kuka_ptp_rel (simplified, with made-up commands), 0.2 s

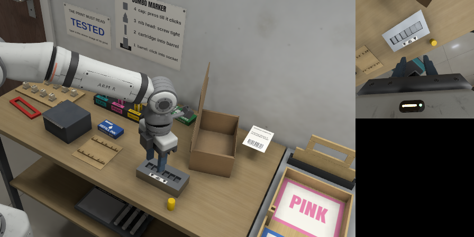R joints 61 16 96 0 68 156, 302 -443 137, 0 1 -100, -61 -79 -1, 42. Torso joints 303. Base. Camera -328 -614 819, 77 15 -63, 26 -96 9

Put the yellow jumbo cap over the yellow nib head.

PTP_REL {A1 4.02, A2 3.92, A3 -4.01, A4 0.11, A5 -0.11, A6 -0.98}
